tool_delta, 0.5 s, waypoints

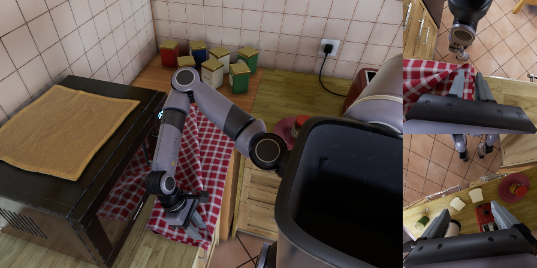R 640 443 617, 0 100 0, -90 0 44, 94. L -25 781 405, 44 89 -16, -33 0 -94, 27. Camera 844, -1 69 72, 100 2 0

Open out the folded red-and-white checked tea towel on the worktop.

R500500500 L442487510500488500500
